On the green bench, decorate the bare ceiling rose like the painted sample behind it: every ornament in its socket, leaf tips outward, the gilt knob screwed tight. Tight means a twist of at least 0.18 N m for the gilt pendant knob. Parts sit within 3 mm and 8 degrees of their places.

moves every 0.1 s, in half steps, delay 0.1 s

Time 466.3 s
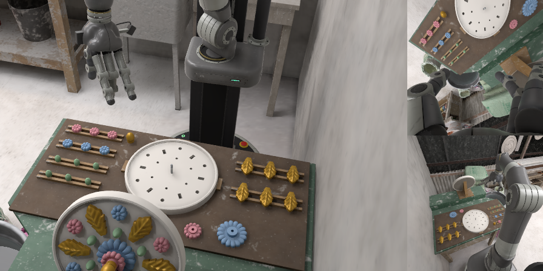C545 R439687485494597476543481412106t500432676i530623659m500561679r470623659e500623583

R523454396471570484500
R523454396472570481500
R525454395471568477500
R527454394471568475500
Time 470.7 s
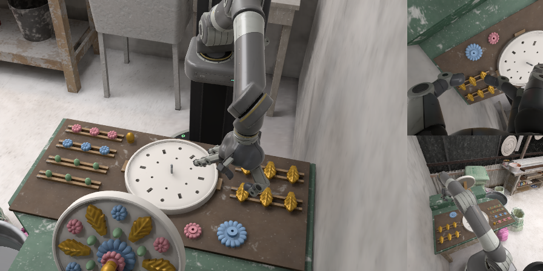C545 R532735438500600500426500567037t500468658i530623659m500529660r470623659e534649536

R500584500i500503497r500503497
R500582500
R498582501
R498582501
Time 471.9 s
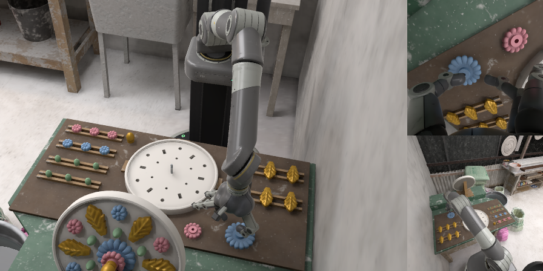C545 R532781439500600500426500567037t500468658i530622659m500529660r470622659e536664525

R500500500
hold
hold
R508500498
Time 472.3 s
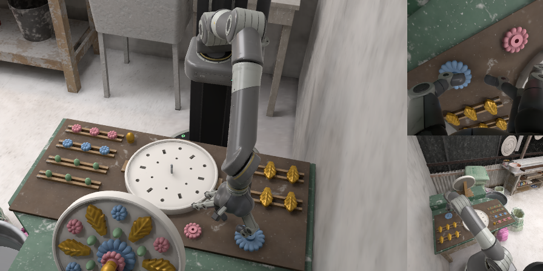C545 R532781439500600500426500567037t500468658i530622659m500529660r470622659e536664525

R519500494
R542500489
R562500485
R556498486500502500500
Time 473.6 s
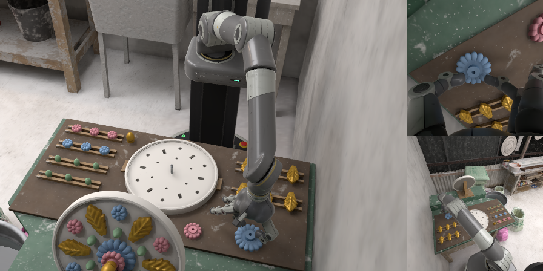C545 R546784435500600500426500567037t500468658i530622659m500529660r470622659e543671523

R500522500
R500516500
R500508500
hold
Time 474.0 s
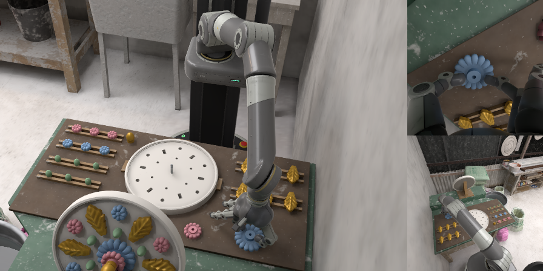C545 R546789435500600500426500567037t500468658i530622659m500529660r470622659e543673522

hold
Rt500504500i500502498m500496500r500502498
Rt500505500m500495500
Rt500505500m500495500
Rt500504500i500503497m500495500r500503497
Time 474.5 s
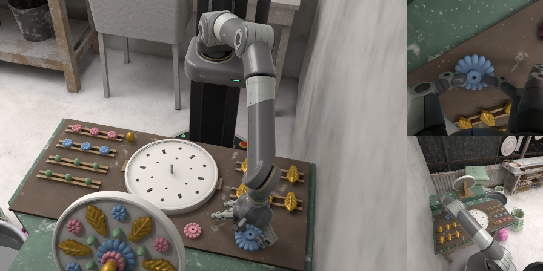C545 R546789435500600500426500567030t500472658i530621660m500525660r470621660e543673522

Rt500503500m500495500
Rt500503500m500495500
Rt500498499m500495500
Rt500500499m500499499
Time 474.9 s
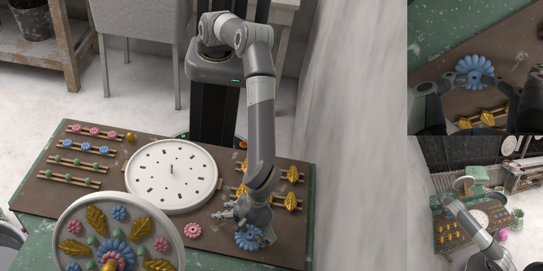C545 R546789435500600500426500567023t500473658i530621660m500519660r470621661e543673522

Rt500502498i500502498m500496497r500502498
Ri500499500m500496498r500499500
Rt500504499i500498501m500495499r500499501
Ri500499501r500499501
Rt500505499i500499500m500494498r500499501
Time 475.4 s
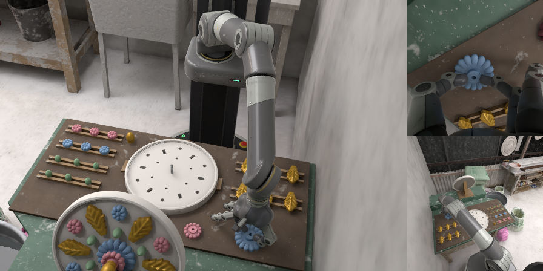C545 R546788435500600500426500567022t500474658i530615665m500519660r470617664e543673522

Rt500506498i500499500m500492497r500497502
R500500500i500498502r500496503
R500488500t500507497i500492505m500490496r500496503
R498468501r500494504
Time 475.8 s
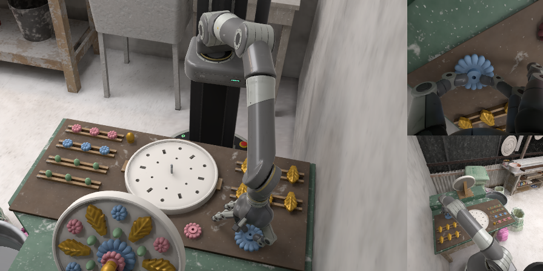C545 R546788435500600500426500567021t500474658i530614666m500519660r470614666e543672522

R492434507t500508497i500492505m500489495r500494504e487460518
R482410517i500492505r500495503
R459420538i500492505r500494503
R436450562
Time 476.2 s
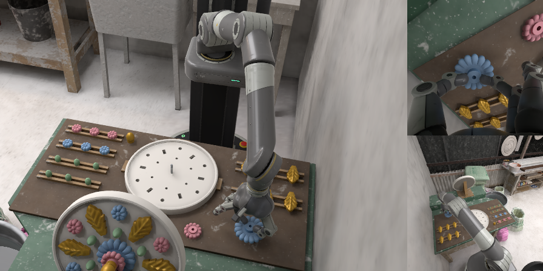C545 R544773437500600499426501567021t500475659i530603673m500519661r470608670e540660529

R416476580t500507496i500497501r500494503
R405492588r500493503
R403498594
R403500594i500497501r500494503
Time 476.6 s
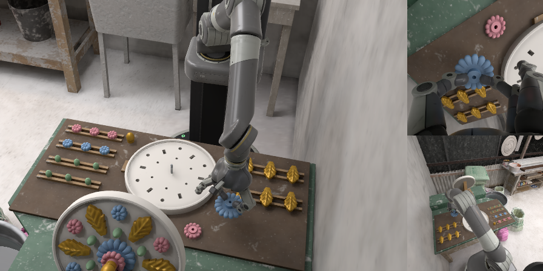C545 R525769456500600499426501567021t500475659i530598675m500519661r470599674e532644540

R402500592
R400500593
R403498594
R406498592
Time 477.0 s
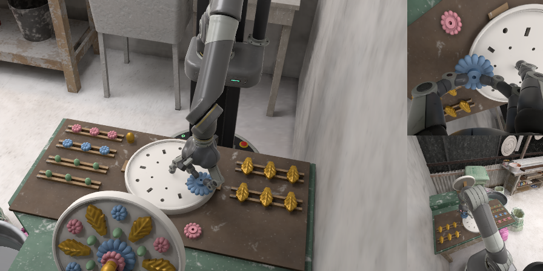C545 R500769479500600499426501567021t500475659i530596676m500519661r470595676e522635551

R415500582
R428500569
R453498544
R477500521
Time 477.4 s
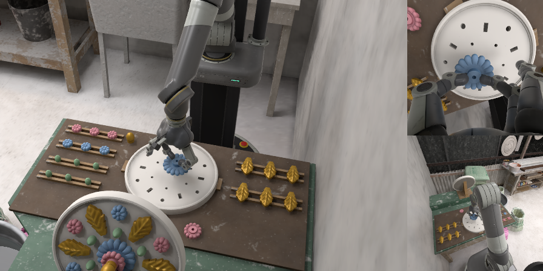C545 R485769494500600499426501567021t500475659i530596676m500519661r470595676e516630558

R492500507
hold
hold
hold
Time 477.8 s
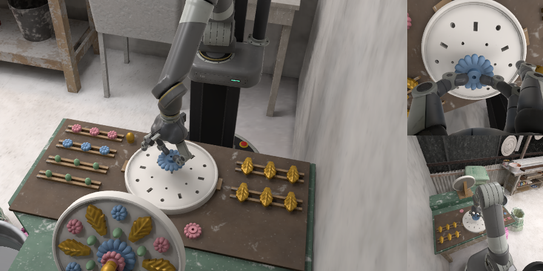C545 R483769495500600500426500567021t500475659i530596676m500519661r470595676e516630558

R501506497
R501514497
R499518498
R500518500
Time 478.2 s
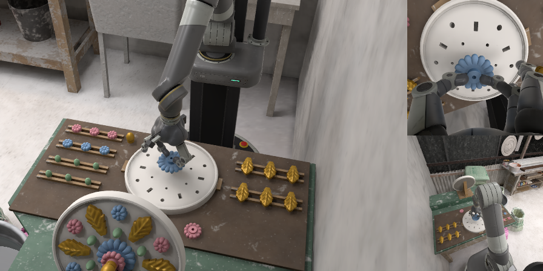C545 R483771495500600500426500567021t500475659i530596676m500519661r470595676e515632556

R500516500
R500512500
hold
hold
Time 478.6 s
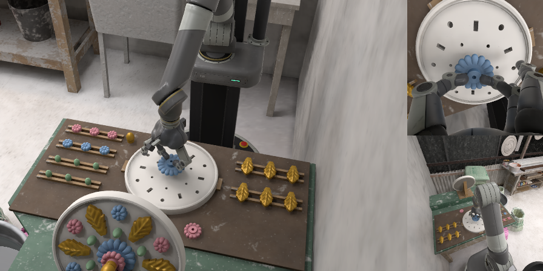C545 R483774495500600500426500567021t500475659i530596676m500519661r470595676e515633555

hold
R500510500
R500522500
R500534500
R500538500
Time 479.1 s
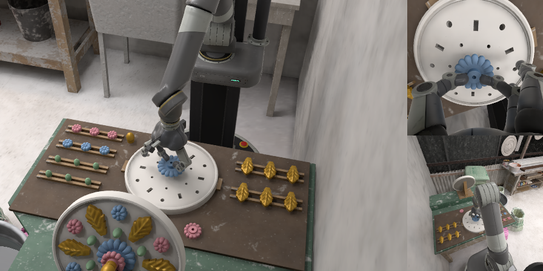C545 R483778495500600500426500567021t500475659i530596676m500519661r470595676e514635552

R500530500
R500518500
R501508502
hold
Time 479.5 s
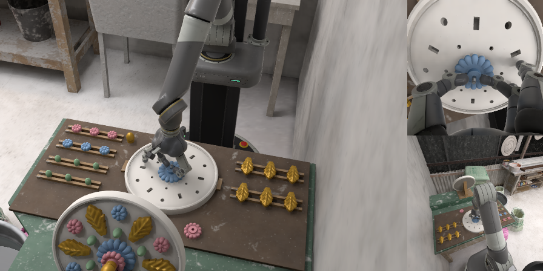C545 R484784495500600500426500567021t500475659i530596676m500519661r470595676e514637549

hold
hold
R500500500500498500500t500504498m500494498
Rt500500499m500499500
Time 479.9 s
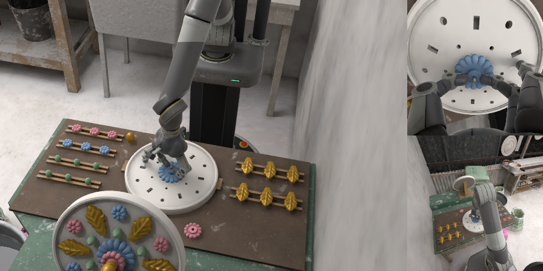C545 R484784495500600500426500567021t500475659i530596676m500519661r470595676e514637549

R500500500500498500500t500498500m500502500
Rt500497500m500503500e490498503
Rt500495500m500505500
R498496501t500492500i500508496m500509500r500508496
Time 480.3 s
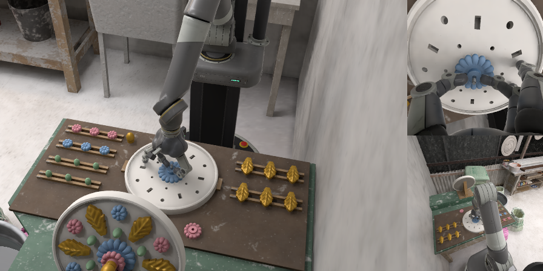C545 R483784495500600500425500566028t500471659i530596676m500523661r470595676e512637549

R500484500t500496500i500518490r500517491
R499470498i500520488r500519489
R501458493500498500500t500500499i500518488r500516489
R507454483500494500500i500512490r500512490
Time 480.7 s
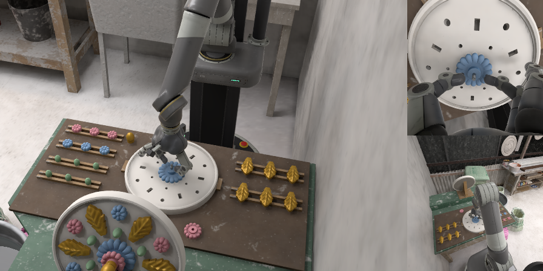C545 R484776494500600500424500565038t500468658i530618663m500529661r470615664e514634553

R517470456500484500500t500501500i500508493r500510492
R524490428502474499500i500505496m500500499r500507494
R533500402502466499500r500504497
R540500385500460500500
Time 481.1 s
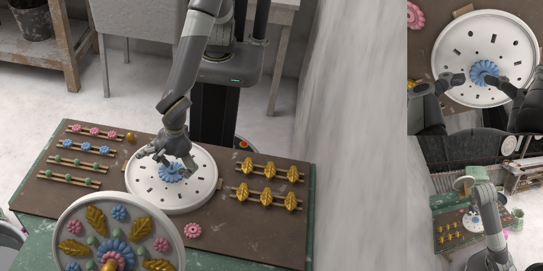C545 R489774479500600500414500551037t500469658i530625657m500529660r470624658e515638547

R543500381498458501500
R543502381499458498500
R540502385499460498500
R537508391497462499500
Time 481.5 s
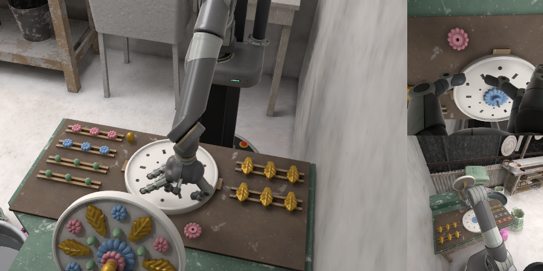C545 R499774450500600501401500517037t500469658i530624657m500529660r470624657e516651533

R530526418497470499500
R518542445497482499500
R508540473497492499500
R501528493
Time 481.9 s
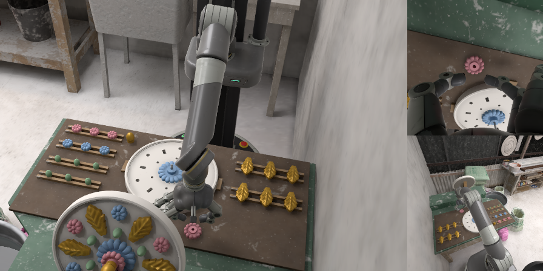C545 R503781439500600501400500504037t500469658i530624657m500529660r470624657e516664524

R498512501
R498504501498500501500
hold
hold
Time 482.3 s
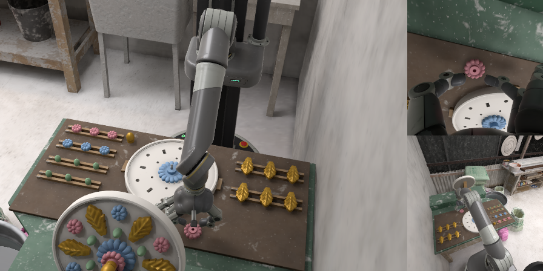C545 R503783439500600500400500504037t500469658i530624657m500529660r470624657e516664524

R498508501
R497520499t500502499i500499500m500497499r500499501
R497526499t500502500i500500499m500498500r500500499
R500526500t500502499i500499500m500497499r500499501
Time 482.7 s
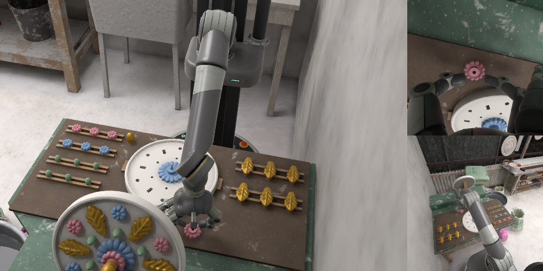C545 R502786439500600500400500504034t500470658i530623658m500527659r470624658e516666523

R501522502t500499500i500502499m500500501r500501499
R500518500t500502499i500500501m500497499r500499501
Rt500500501i500501500m500500501r500501500
Rt500501500
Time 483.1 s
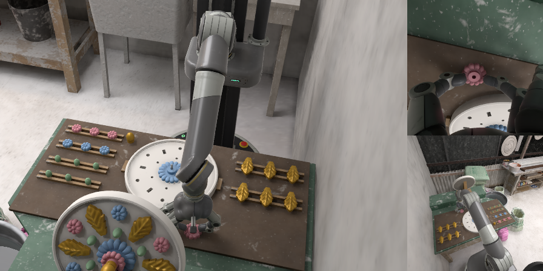C545 R502790439500600500400500504031t500471657i530625657m500526659r470624658e516668521

hold
Rm500501500
Rt500504500m500496500
Rt500505500m500495500
Rm500495500
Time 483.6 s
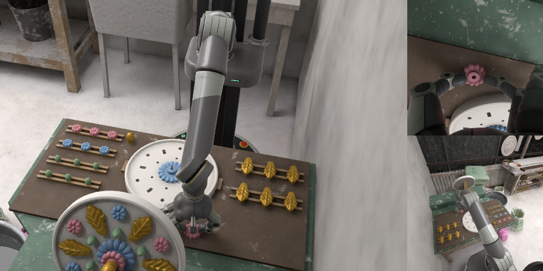C545 R502790439500600500400500504029t500472658i530624658m500525660r470624658e516668522

Rt500504500m500495500
Rm500495500
Rt500503500m500495500
Rt500503500m500495500
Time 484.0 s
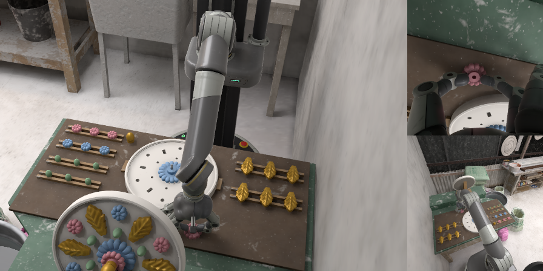C545 R502790439500600500400500504019t500476658i530624658m500519660r470624658e516668522

Rt500501500m500498500
Rt500501499m500496498r500500499
R500502500t500503497i500497503m500493496r500497503
Rt500505496i500492506m500490494r500493506
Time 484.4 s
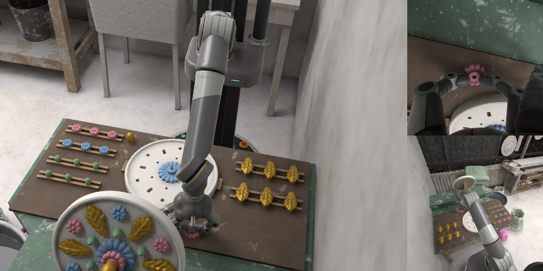C545 R502790439500600500400500504017t500477658i530623658m500517660r470621661e516668522

Ri500490508r500492506
R500498500t500507497i500492506m500489495r500491507
R500486500i500492506r500493505
R499466503i500492505r500493505
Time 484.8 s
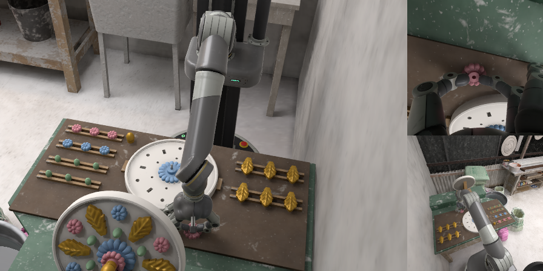C545 R502789439500600500400500504017t500477658i530612667m500517660r470612668e516668522

R497432511i500492505r500496503
R492410523i500493504r500496502
R481424553i500493504r500499500
R470454587502502499500
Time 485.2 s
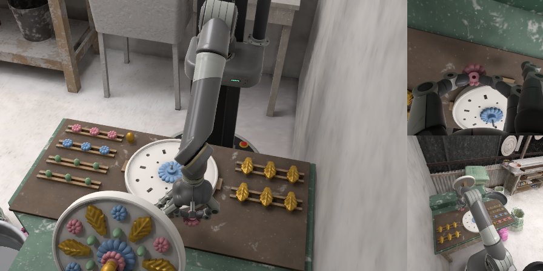C545 R500773445500600500400500504017t500477658i530603672m500517660r470604673e516655530

R462478610i500495503e478424569
R458494623500502500500
R455500631502504499500
R456500629503504501500
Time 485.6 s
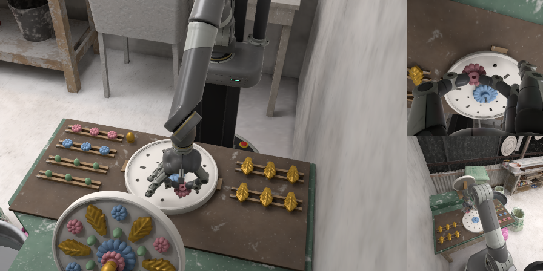C545 R490770476500600499400500507017t500477658i530599675m500517660r470602674e512639546

R460500615
R467500598502502499500
R480500563
R489500531
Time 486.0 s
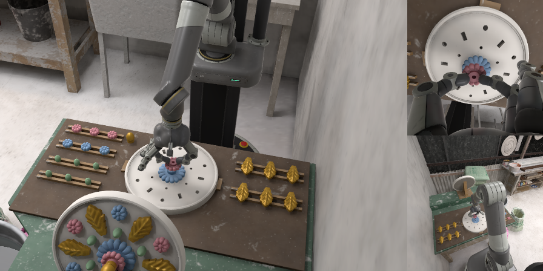C545 R484770493501600499400501508017t500477658i530598675m500517660r470602674e510631558

R496500509
hold
R500500500503500501500
hold
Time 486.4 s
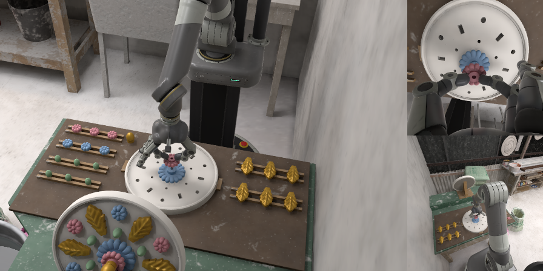C545 R484770495500600500400500508017t500477658i530598675m500517660r470602674e510631559

hold
R497506499
R497514499
R499518498
